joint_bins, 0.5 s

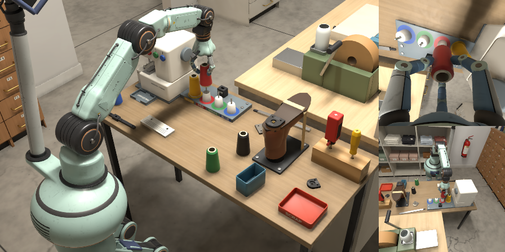R joints -2 40 57 -1 74 -72, 615 25 976, 0 -1 -100, 26 97 -1, 39, tips 0 -26 146, 24 14 146, -24 14 146. Torso joints 230. Base. Camera -588 -1104 2025, 54 56 -63, 68 -73 -7

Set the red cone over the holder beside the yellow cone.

128 134 136 128 116 128 42 128 128 128 127 128 128 127 128 129 128 128 128 128
